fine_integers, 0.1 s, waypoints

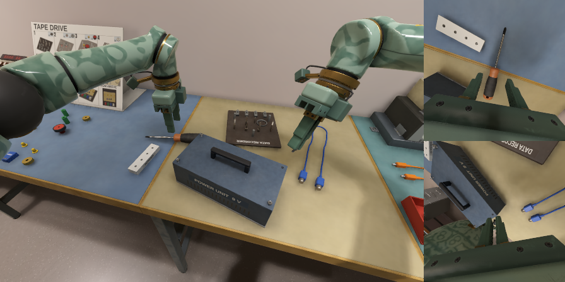R 495 -187 975, -29 37 -88, 45 -76 -47, 8. L 649 116 915, -1 0 -100, 99 -13 -1, 51. Base. Head 0 43. Camera 205 0 1252, 73 0 -68, 0 -100 0
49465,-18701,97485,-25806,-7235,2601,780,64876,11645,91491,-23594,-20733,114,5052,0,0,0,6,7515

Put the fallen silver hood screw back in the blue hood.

48834,-17768,97420,-27940,-3590,3459,497,64877,11657,91525,-23678,-20593,106,5052,1,-4,3,-93,7544
